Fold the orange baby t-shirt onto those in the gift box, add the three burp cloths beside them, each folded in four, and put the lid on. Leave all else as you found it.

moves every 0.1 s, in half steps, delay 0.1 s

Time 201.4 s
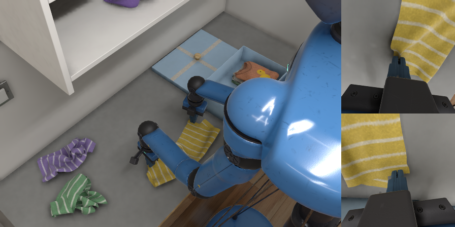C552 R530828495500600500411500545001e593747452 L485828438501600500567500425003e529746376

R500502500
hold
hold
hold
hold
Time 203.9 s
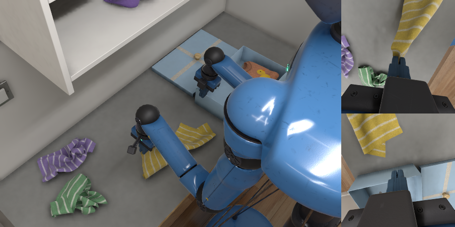C552 R536788501490599509424487564001e602749447 L479788432490599509576513437003e534749367

R479462520505500507500 L477462518505500505500
R479466518505500505500 L479464518505500505500
R483472515505500503500 L483472515505500505500
R488480510503500504500 L486480511
R493488505 L493488505
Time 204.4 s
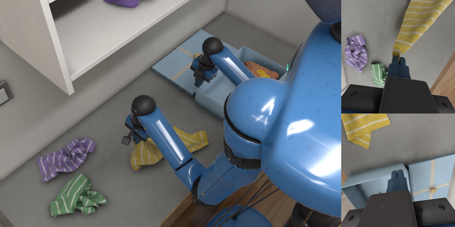C552 R531779506485598513425480563001e598748450 L473779436485598513575520437003e530748371

L498496502500500502500
hold
hold
hold
hold
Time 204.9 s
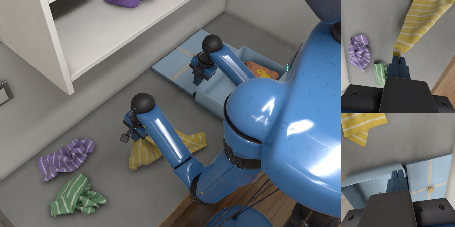C552 R530778506484598513425479563001e598748450 L472778437484598513575521437003e530748371

hold
R492510491500500498535
R485522483497500496500
R477534474497500496500
R472542469497498494500
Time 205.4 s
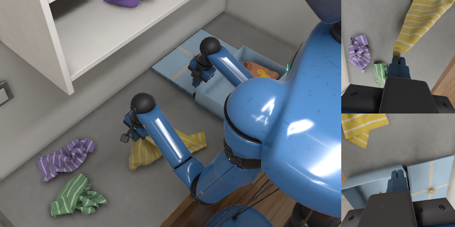C552 R528782504486598512425481563001e597748450 L472778437484598513575521437003e530748371

R469552465495500495500
R467558463495500495500
R469560463495500495500
R469560465495500495500
R472562469495500495500
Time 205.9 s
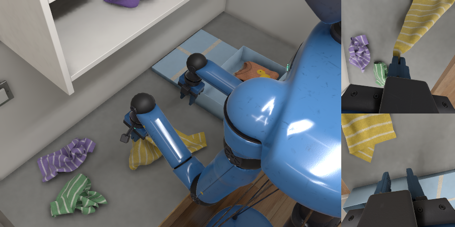C552 R519797494491599508424488564036e593747449 L472779437484598513575521437003e530748371

R474564470495500495500
R477564474495500497500
R479564475495498497500
R482566477495500495500
R482568479495500495500
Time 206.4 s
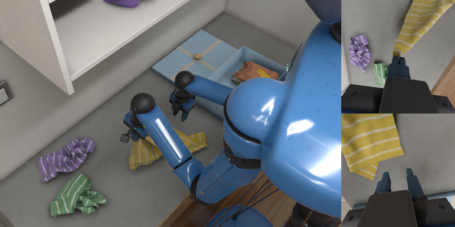C552 R513816486497600503423495564036e585745451 L472779437484598513575521437003e530748371

R485564483
R489558486498500498500
R494548489498500498500
R495534493
R497516496500500500500
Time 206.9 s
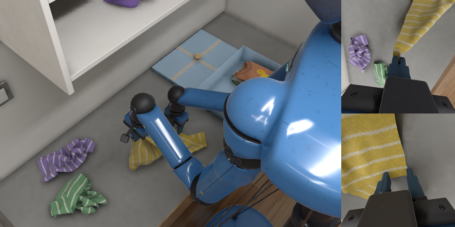C552 R509832482500600500423500564036e577741453 L472779437484598513575521437003e530748371

hold
R500500500
hold
hold
hold
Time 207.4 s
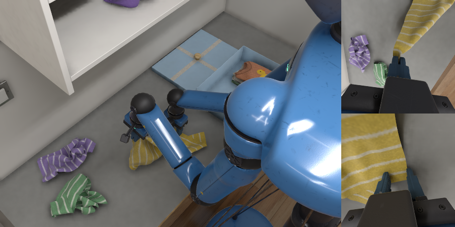C552 R509833482500600501423499564036e576741453 L472779437484598513575521437003e530748371

R500502500
R500506500
R500506500
R502508500
hold
L498500500
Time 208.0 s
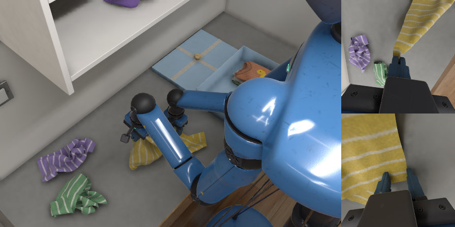C552 R509834482500600501423499564036e575741454 L472778437484598513575521437003e530748371

R502506500
hold
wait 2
R502506500500500500490
R500506500500500500490
R500508500500500500490
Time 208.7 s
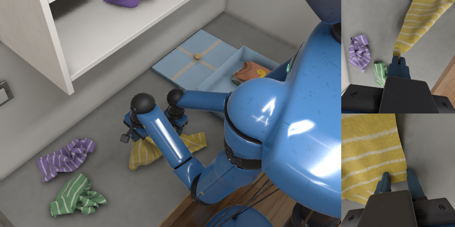C552 R509834482500600500423500564036e576741454 L472778437484598513575521437003e530748371

R502506500500500500490
R502506500500500500490
R502508500500500500490
R502508500500500500490
R502508500500500500490
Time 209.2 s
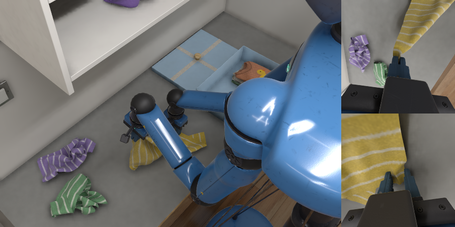C552 R509834482500600500423500564018e575741454 L472778437484598513575521437003e530748371

R502508500500500500492
R502506500500500500492
R502508500500500500491
R502508500500500500495
R502508500500500500495
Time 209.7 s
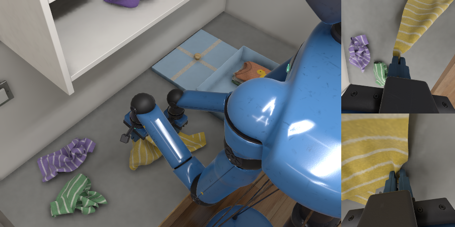C552 R509834482500600500423500564009e576741454 L472778437484598513575521437003e530748371

hold
R500506502
hold
hold
hold
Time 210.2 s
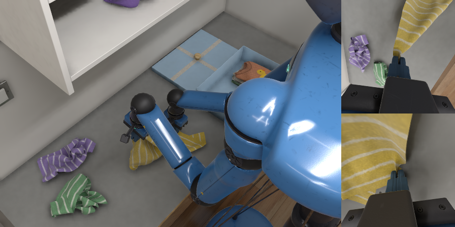C552 R509834482500600500423500564003e576741454 L472778436484598513575521437003e530748371

R500508502
hold
hold
R500506502
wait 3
R500508502
hold
hold
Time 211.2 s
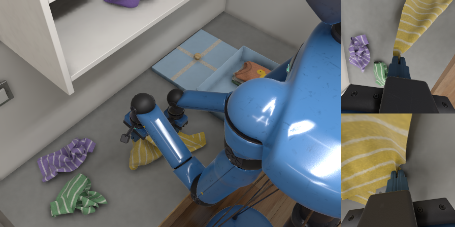C552 R509834482500600500423500564003e576741454 L472778436484598513575521437003e530748371

R500506502
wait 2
R500508502
hold
R500506502
hold
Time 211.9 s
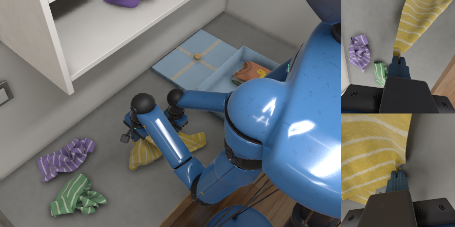C552 R509834482500600500423500564003e576741454 L472778436484598513575521437003e530748371

hold
R500508502
hold
hold
R500506502
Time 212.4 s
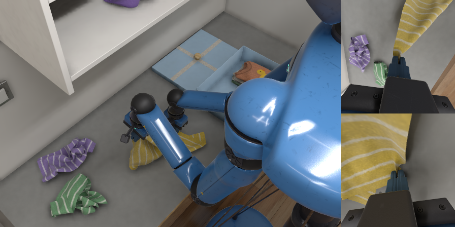C552 R509834482500600500423500564003e575741454 L472778436484598513575521437003e530748371

hold
hold
R500508500
hold
R500506502
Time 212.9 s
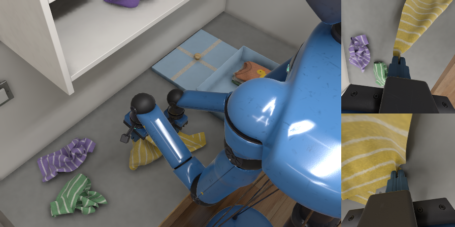C552 R509834482500600500423500564003e576741454 L472778436484598513575521437003e530748371

hold
hold
R500508502
hold
hold
R500506502
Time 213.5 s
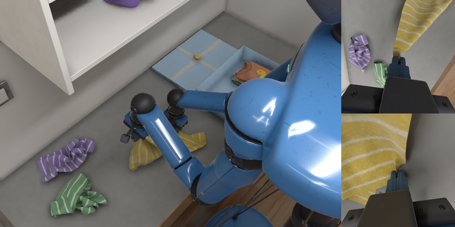C552 R509834482500600500423500564003e576741454 L472778436484598513575521437003e530748371

hold
hold
hold
R503498504
R505488507
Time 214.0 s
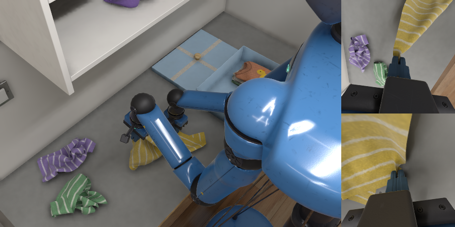C552 R509833482500600500423500564003e576741454 L472778436484598513575521437003e530748371

R508476511
R510468512
R513462514
R515458514502500502500
R515458516
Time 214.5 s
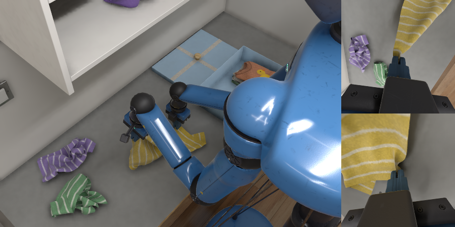C552 R512824486499600501423499564003e582744452 L472778437484598513575521437003e530748371

R516462519
R516462521500500502500
R518462521502500502500
R520462521502500502500
R520462521503500504500 L500498500
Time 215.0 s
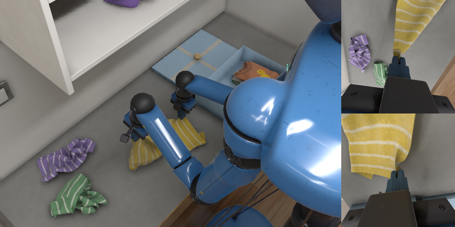C552 R517813491497600502423496564003e588746451 L472778437484598513575521437003e530748371

R520462521503500504500
R518462521502500502500 L500498502
R518462521502500502500 L500498502500502498500
R516462521503500504500
R516460519505500503500 L500498500500500500500
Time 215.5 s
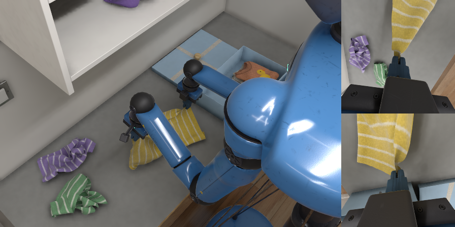C552 R522803497494600505423492564003e593747451 L472778437485598513575520437003e530748372

R515458517505500503500
R515458516503500504500 L500498498
R515458516503500504500 L500498498
R513458516505500503500 L500496500
R513458516505500503500
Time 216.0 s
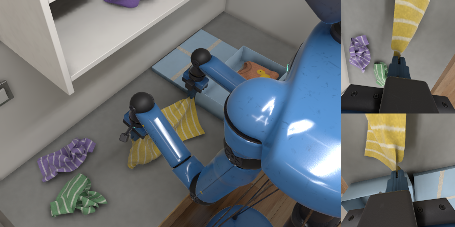C552 R526791502490599509424487563003e595748451 L472778437484598513575520437003e530748372

R513458516503500506500 L500498500
R513456514503500506500
R512458512505500503500 L500498498
R510464510505500503500 L500496498
R507472507503502504500
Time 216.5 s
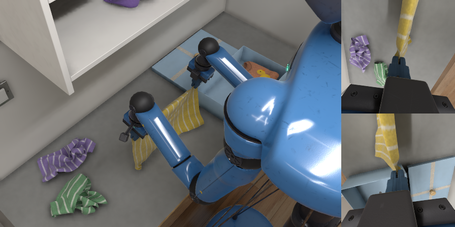C552 R529781505486598512424482563003e597748451 L472777437484598513575520437003e530747372

R505478505503502504500
R503488504
hold
hold
hold
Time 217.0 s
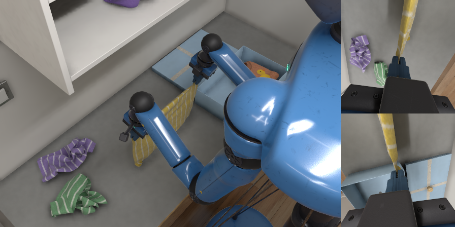C552 R530777506484598513425479563003e597748451 L472777437484598513575520437003e529747372

hold
hold
hold
hold
hold
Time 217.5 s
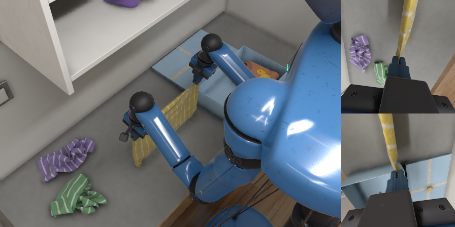C552 R530777506484598513425479563003e597748451 L472777437484598513575520437003e529747372

hold
hold
hold
hold
hold
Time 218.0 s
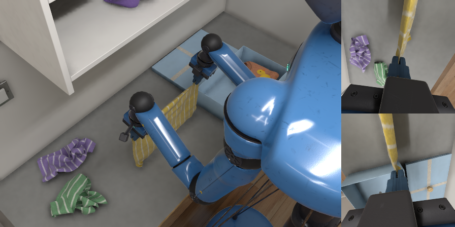C552 R530777506484598513425479563003e597748451 L472777437484598513575520437003e529747372

hold
hold
hold
hold
hold
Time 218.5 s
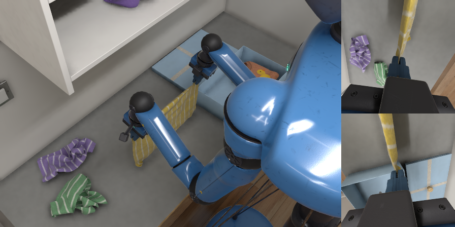C552 R530777506484598513425479563003e597748451 L472777437484598513575520437003e529747372

hold
R502508498 L502508498
R506518497500498498500 L503518495
R509524494498498498500 L509524492498500498500
R512528490498500498500 L512528490
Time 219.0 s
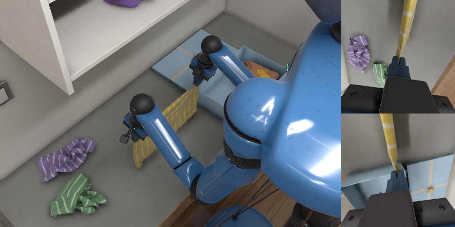C552 R530780506485598513424480563003e598748450 L472780436485598513575520437003e530748371

R519528484497500496500 L519530484497498496500
R527528479497500496500 L527528479497498496500
R530526476497500496500 L528526475497500496500
R530526474497500496500 L530526474497502496500
R530526474497500496500 L530526474497500496500
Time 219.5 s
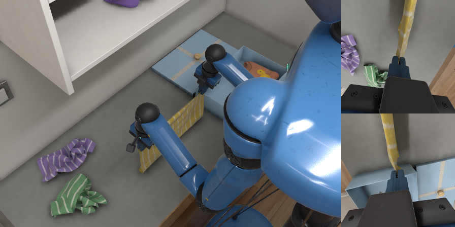C552 R537787500488599510424484563003e603749446 L479788431488599510576516437003e535749366

R530526474497500496500 L530526474495500497500
R530526476497500496500 L528526477495500497500
R528526477497500496500 L528528477497500496500
R528528477497500496500 L528528477497500496500
R528528477497500496500 L528528475497500496500
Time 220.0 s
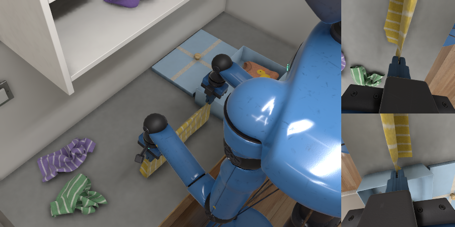C552 R545795494491599507424488563003e610750440 L487795424491599507576512436003e541750359

R528528477497500496500 L528528475497500496500
R528528477497500494500 L526528477497500496500
R529528478497500494500 L526530477495500495500
R527530479497500496500 L526530477
R527530479497500496500 L526530477497500496500
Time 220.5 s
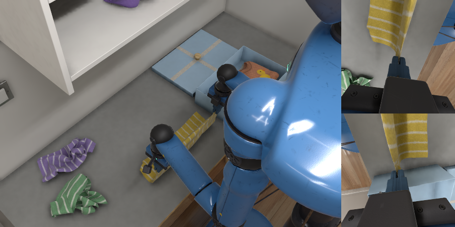C552 R553804487495600504423494564003e618750434 L495804417495600504576506436003e546750352

R529528478 L526528477
R525526479498500498500 L525526479498500498500
R521524482 L521524482498500498500
R518520487 L516520485
R514514489500500498500 L512514490
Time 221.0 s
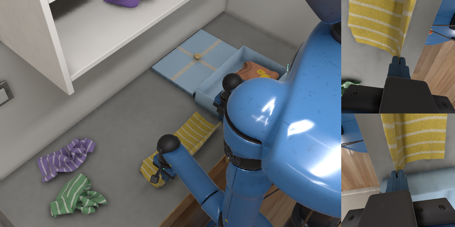C552 R559811481497600502423496564003e623749430 L501811412497600503577504436003e550750347

R507506495 L507506495
L502502498
hold
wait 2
R495502505 L495500505
R488504510 L488500510498500498500
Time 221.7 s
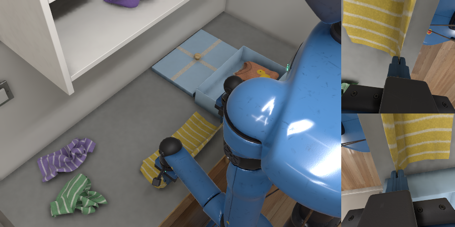C552 R560812481498600502423497564003e623749430 L502812412497600503577504436003e551750346

R481504516 L481504516
R475506521498502498500 L477508518
R473510521 L473508521500500498500
R474512523498500498500 L472510523498500498500
R474514523 L474514523498500498500
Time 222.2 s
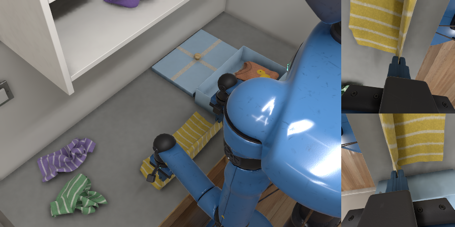C552 R555814485498600501424498564003e618750434 L497814416498600502577502436003e546750352

R474518523500500498500 L473518521
R473520521 L473520521500500498500
R475522521 L475522521
R477524520500500500500 L477524520
R479526518 L479526518
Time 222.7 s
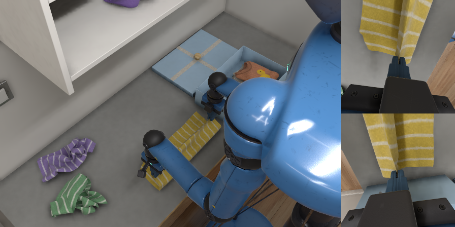C552 R547819491500600500423499564003e609750441 L489819422500600500577500436003e539750361

R479528518 L479528516
R481530516500500500500 L483530515
R484528513 L484528513
R488526510 L486526511
R491522508 L491522508
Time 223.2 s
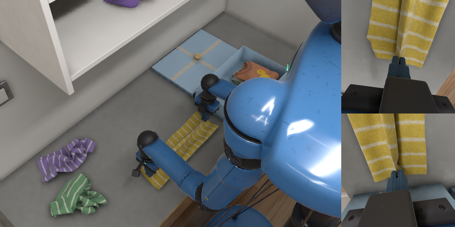C552 R542827496500600500423500564003e602749447 L484827427500600500577500436003e534749367

R495516505 L495514505
L498508500
L498502500
R502500500
hold
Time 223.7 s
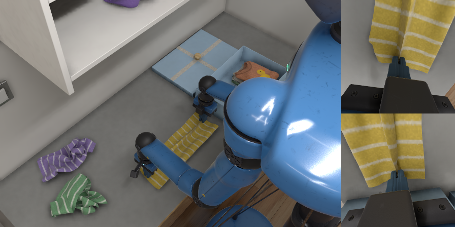C552 R540831497500600500423500564003e600749449 L482831428500600500577500436003e532748370

R498500502
R495498505 L494498503498500500500
R491496508 L491496508
hold
hold
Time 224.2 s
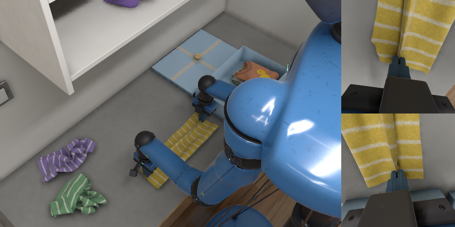C552 R539831498500600500423500564003e599748450 L481830429500600500577500436003e531748371

R500500500
hold
hold
hold
R498498502500500498540 L496500503500500500540
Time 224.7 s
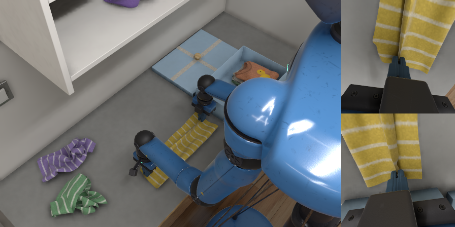C552 R539831498500600500423500564003e599748450 L481830429500600500577500436003e530748371

R497498505500500498540 L494500503500500500540
R497498505500500500540 L494500503500500500540
R496498503500500500540 L494500503502500500540
R496498503500500500539 L497498505502500500529
R496498503 L497498505
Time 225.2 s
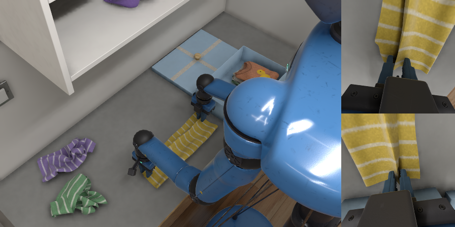C552 R538830499500600500423500564019e597748451 L480831430500600500577500436029e530748372

R496498503 L496498503
R496500503 L496498503
L498498502
hold
R500498500
